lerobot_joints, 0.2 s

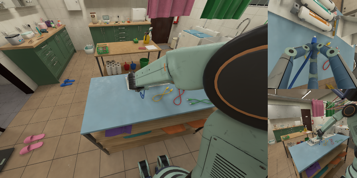R joints -18 7 118 105 -39 -6, 508 19 162, 59 -40 -70, -25 -92 32, 1, tips 0 -8 147, 6 3 148, -7 8 148. Torso joints 220. Base. Head -12 46. Camera 54 194 609, 68 -14 -72, -20 -98 0
{"j1.pos": -18.2, "j2.pos": 6.5, "j3.pos": 118.5, "j4.pos": 105.5, "j5.pos": -38.7, "j6.pos": -5.8, "grip.pos": 1, "thumb_x.pos": 0.0, "thumb_y.pos": -7.6, "thumb_z.pos": 147.3, "index_x.pos": 6.2, "index_y.pos": 3.2, "index_z.pos": 147.9, "middle_x.pos": -6.9, "middle_y.pos": 7.9, "middle_z.pos": 147.7, "t1.pos": 220.1, "forward.pos": 0.0, "left.pos": 0.0, "turn_left.pos": 0.0, "pan.pos": -11.5, "tilt.pos": 45.8}

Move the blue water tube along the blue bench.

{"j1.pos": -21.0, "j2.pos": 9.3, "j3.pos": 115.2, "j4.pos": 110.5, "j5.pos": -47.3, "j6.pos": -1.5, "grip.pos": 0, "thumb_x.pos": 0.0, "thumb_y.pos": 1.7, "thumb_z.pos": 142.5, "index_x.pos": -4.9, "index_y.pos": -3.3, "index_z.pos": 140.9, "middle_x.pos": 3.0, "middle_y.pos": -1.9, "middle_z.pos": 140.9, "t1.pos": 220.1, "forward.pos": 0.0, "left.pos": 0.1, "turn_left.pos": 0.0, "pan.pos": -11.5, "tilt.pos": 45.8}
